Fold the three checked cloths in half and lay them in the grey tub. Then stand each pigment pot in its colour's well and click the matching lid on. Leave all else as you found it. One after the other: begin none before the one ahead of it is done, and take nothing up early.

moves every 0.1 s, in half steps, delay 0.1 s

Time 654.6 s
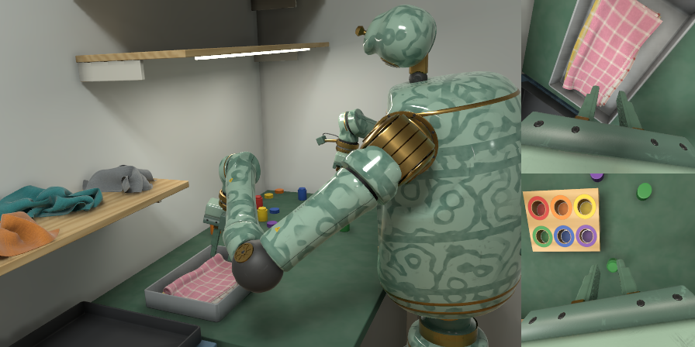C514 R553617639477597506526500596030e633589644 L471622535475596510596526491031e494597463

L516502546506468490500
L514502546506468490500
L514502545506468490500
L514502545504468491500
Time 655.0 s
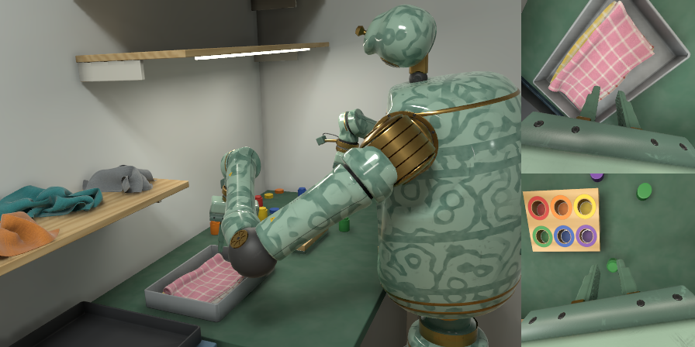C514 R553617639477597506526500596030e633589644 L474623543479598508597519512028e492595473

L511504544504468491500e503496546
L510506542503466492500e505498546
L509508540501466493500
L507508541501468493500
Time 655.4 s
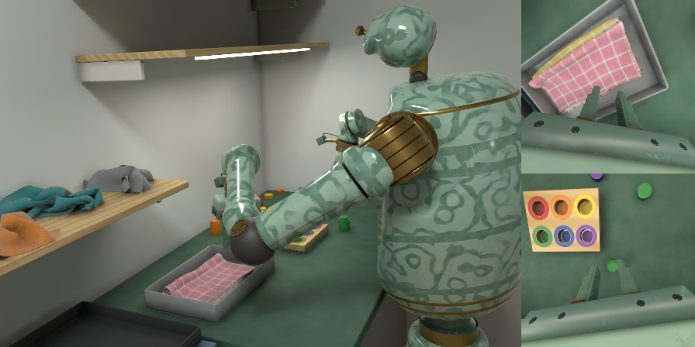C514 R553617639477597506526500596030e633589644 L477624555485599506591511540028e492593484

L505508542501468493500
L506510539501468493500
L507512541501466493500
L505510542501466493500
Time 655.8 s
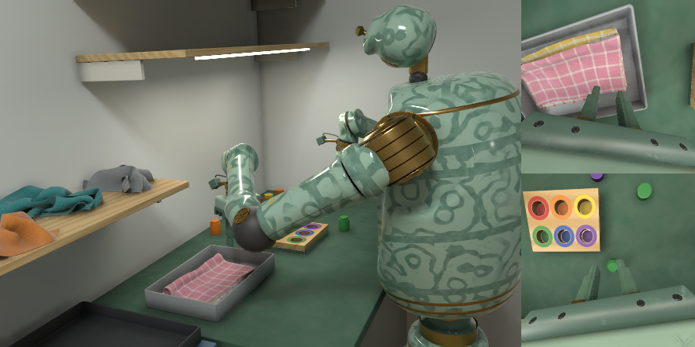C514 R553617639477597506526500596030e633589644 L478627564490600502578506562028e494591494

L506510539501468493500
L506512539501468493500
L505516540501468493500
L505522538502470495500
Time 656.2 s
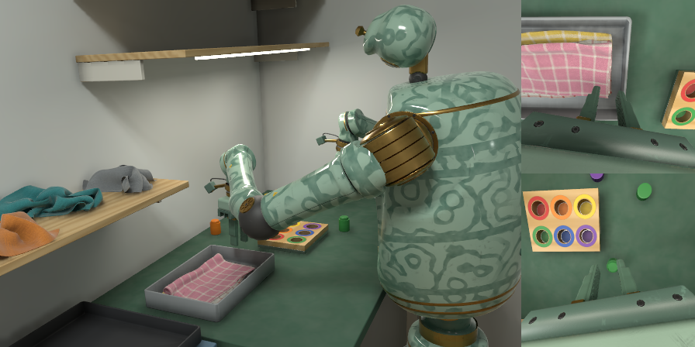C514 R553617639477597506526500596030e633589644 L479629573496600500560502580028e497588504

L505528531501474497500
L504526521501484497500
L502518513502492499500
hold
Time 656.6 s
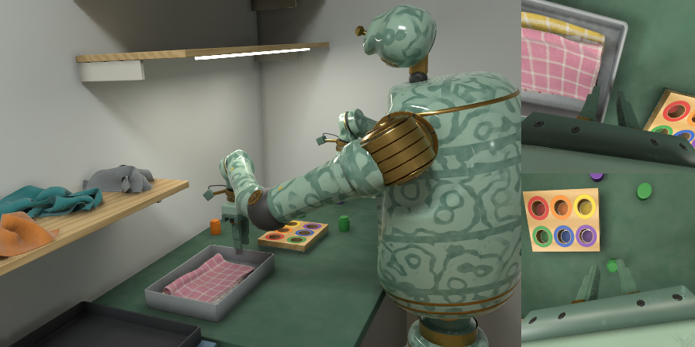C514 R553617639477597506526500596030e633589644 L480635580500600499544501590028e501587511

L501502502
hold
hold
L500504500
